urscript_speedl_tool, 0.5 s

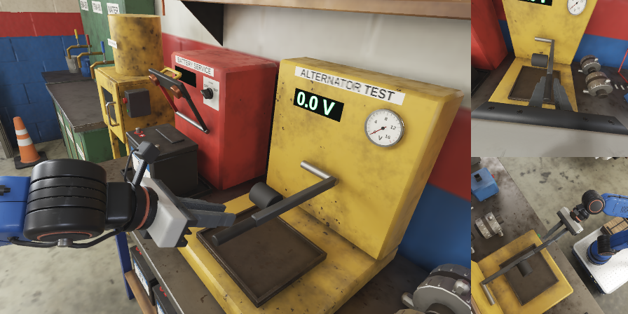R -8 362 431, 69 49 53, 61 1 -79, 22. Camera 1506, 2 48 88, 100 -4 0

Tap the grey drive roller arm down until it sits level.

speedl(in_tool([0.051, -0.002, -0.138, 0.00, -0.01, 0.00]), a=5)
rq_move(16)
